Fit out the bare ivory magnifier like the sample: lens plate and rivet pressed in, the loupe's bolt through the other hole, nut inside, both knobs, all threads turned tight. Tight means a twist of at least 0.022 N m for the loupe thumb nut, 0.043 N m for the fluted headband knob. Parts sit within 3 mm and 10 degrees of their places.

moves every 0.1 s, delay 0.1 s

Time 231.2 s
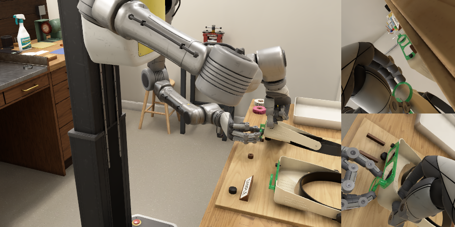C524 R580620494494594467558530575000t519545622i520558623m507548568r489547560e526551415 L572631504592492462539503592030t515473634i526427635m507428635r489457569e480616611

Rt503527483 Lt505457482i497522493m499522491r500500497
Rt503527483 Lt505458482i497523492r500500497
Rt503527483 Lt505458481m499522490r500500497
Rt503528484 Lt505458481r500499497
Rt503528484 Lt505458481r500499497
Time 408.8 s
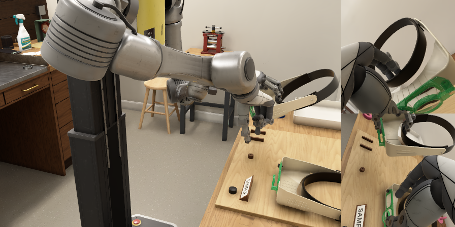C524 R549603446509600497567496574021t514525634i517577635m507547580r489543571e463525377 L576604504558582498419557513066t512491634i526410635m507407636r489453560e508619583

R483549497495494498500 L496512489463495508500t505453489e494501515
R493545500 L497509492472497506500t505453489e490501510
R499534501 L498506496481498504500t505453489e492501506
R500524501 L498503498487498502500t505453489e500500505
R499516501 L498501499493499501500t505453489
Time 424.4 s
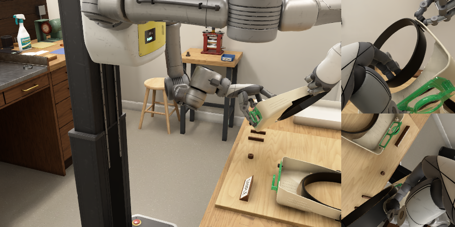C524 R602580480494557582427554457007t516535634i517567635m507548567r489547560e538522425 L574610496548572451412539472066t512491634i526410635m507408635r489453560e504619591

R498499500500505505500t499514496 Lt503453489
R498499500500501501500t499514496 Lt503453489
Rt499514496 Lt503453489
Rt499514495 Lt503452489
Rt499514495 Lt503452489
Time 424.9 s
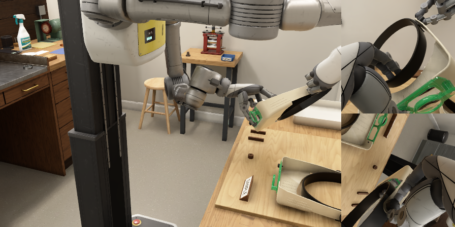C524 R602580480495556583420548463007t516535634i516567635m507548567r489547560e540522428 L573610496548572450412539472066t512491634i526410635m507408635r489453560e504619591

Rt499514495 Lt503453489
Rt499514496 Lt503453488
Rt499514496 Lt503452488
Rt499514496 Lt503452489
Rt499514496 Lt503453489
Rt499514496 Lt503453489
Rt499514495 Lt503452488
Rt499514495 Lt503452488
Rt499514495 Lt503452489
Rt499514496 Lt503453489
Rt499514496 Lt503453488
Rt499514496 Lt503452488
R499498500t499514496 Lt503452488
R498497499t499514496 Lt503453489
R498497499t499514496 Lt503453489
R499497499t499514496 Lt503453488
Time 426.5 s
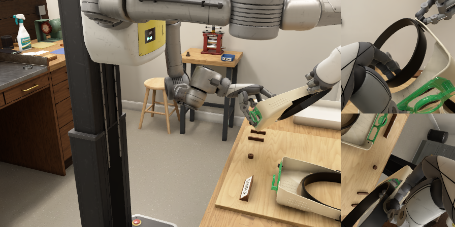C524 R602579479495556583420548463007t516535634i516568635m507548567r489547560e540522428 L574610496548572450412539472066t512491634i526410635m507408635r489453560e504619591

R499497499t499514496 Lt503453488m499524494
Rt499513496 Lt503453489
Rt499513496 Lt503453489
Rt499513496 Lt503453489
Rt499513496 Lt503453488
Rt499513496 Lt503453488
Rt499513496 Lt504453488
Rt499513496 Lt504453489
Rt499513496 Lt504453489
Rt499513496 Lt504453489
Rt499513496 Lt504453488
Rt499513496 Lt504453488
Rt499513496 Lt504453489
Rt499513496 Lt504453489
Rt499512496 Lt504453488
R499499500t499506498i501493498 Lt504453488
R499501501t500499500i500501500 Lt504453488
R499501502499490489500e499494497 Lt504453488
R499500502497475471500 Lt504452488
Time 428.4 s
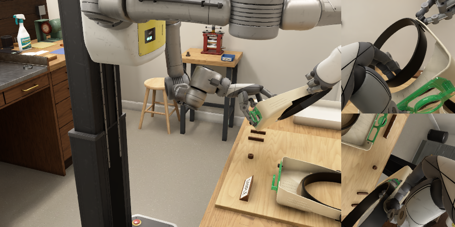C524 R602579479495556583420548463008t516535634i516569636m507548567r489547560e540521428 L574610496548572450412540472066t512491634i526410635m507408635r489453560e504619591

R498498502496463458500t500499500i500501500 Lt504452489
R498497502496459455500t500498500 Lt504452489
R498498501496458454500t499494500i500504500m500500501r500499501 Lt504452488
R498498501497459454500t499494500m500499505r500498505 Lt504452488
R498498501497459454500t499496500i500502500m500499506r500497507 Lt504452488
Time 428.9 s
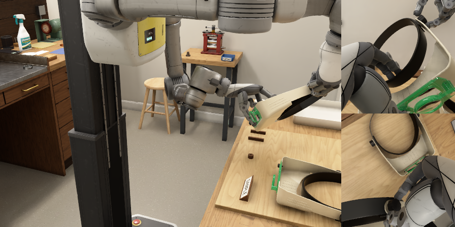C524 R602580479488567573498574432012t515532634i516572636m507548568r489547560e531517414 L573610496548572450412539472066t512492634i526411635m507408635r489453560e504619591

R498498501497459454500t500499500i500499500m500500506r500497507 Lt504452489
R497499502497459454500m500500502r500499506e463525467 Lt504452489
R496499502498459454500i500498499m499500507r500500504 Lt504452488
R496499502498459454500t501504500i500495499 Lt504452488
R497500500498459454500i500494500r500500501 Lt504452488
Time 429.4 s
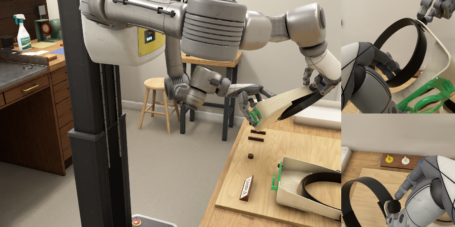C524 R602579480497578562588531465016t515528634i516573636m507547576r489543570e514526397 L573610496548572450412539472066t512492634i526411635m507408635r489453560e504619591

R498501500498468464500t501504500i500496500m500500501 Lt504452489
R498501499500483479500t500504500i500496500 Lt504452489
R500500501502504503500t500501500i500499500e501502501 Lt504452488
R501500502503524526500t500503499i501494498m500500499r500500499 Lt504452488
R501499502504537540500t500507498i501489497m500500497r500500497e529474515 Lt505452489i497525496
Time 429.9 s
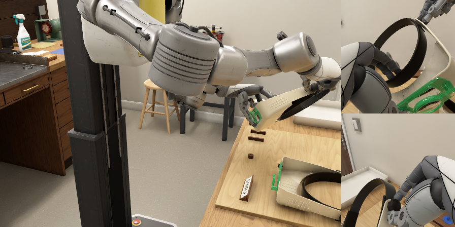C524 R601580479508579561599487504009t516533634i516569636m507547580r489543571e503536391 L573610495548572451412540472066t512492634i526411635m507408635r489453560e504619591

R501499502503542545500t501510497i502488496m500500496 Lt505452489
R501500500502542547500t501512497i502488497r500500497 Lt505452489
R500500501502542547500t501513496i502487496m500500497r500500497 Lt505452489
R500499500502542547500t501513496m500500497r500500497 Lt505452489
R499499500503541547500t501513496m500500497r500500497 Lt505452489
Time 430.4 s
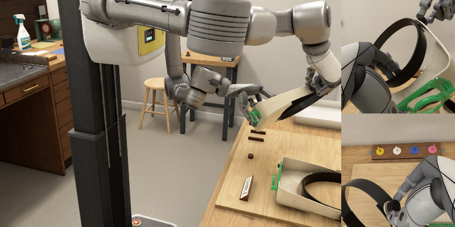C524 R602580479493574567561556444008t516533634i517566635m507547576r489544567e520522402 L573610496548572451412540473066t512492634i525411635m507408635r489453560e504619591

R499499500503541547500t501513496m500500497r500501497e534488540 Lt505452489e502500499
R499499500503541547500t501512496i502488496 Lt505452489
R498499501502541547500t500506499i501494499m500500499r500500499 Lt505452489
R498499501503540546500t500499500i500499500m500500502r500499502 Lt504452489
R498498500503532536500i500501500m500500502 Lt504452489
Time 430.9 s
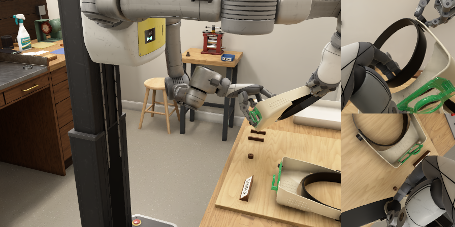C524 R602580479491561579456569442008t516533634i517567635m507547572r489544563e536518420 L574610496548572451412540472066t512492634i525411635m507408635r489453560e505619591

R498499500502518521500t500499500 Lt504452489
R498499500499497497500i500500499 Lt504452489
R498498501497476474500t500498500i500501500 Lt504452489
R498497502496463459500t500497500i500503500 Lt504452489
R498497502496459455500e480491469 Lt504452489
